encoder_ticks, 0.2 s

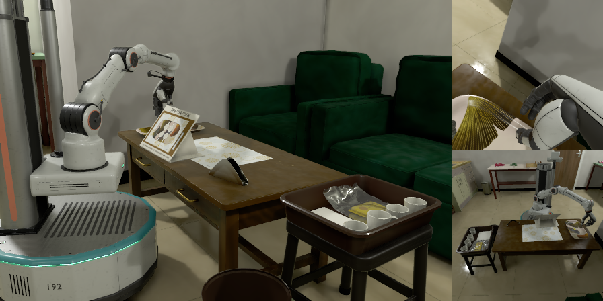R joints -63 50 50 -4 79 -79, 342 679 79, 11 -23 -97, -39 89 -25, 28, tips 22 42 177, 34 91 178, 8 91 178, -14 57 94, -30 55 85. Torso joints 65. Base. Camera 387 -1512 490, 13 95 -27, 99 -13 1
1336,2613,2620,2007,2942,1150,28,22,42,177,34,91,178,8,91,178,-14,57,94,-30,55,85,65,0,0,2048

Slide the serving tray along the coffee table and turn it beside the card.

1337,2609,2627,2011,2935,1150,28,22,42,177,34,91,178,8,91,178,-14,57,94,-30,55,85,65,0,0,2048
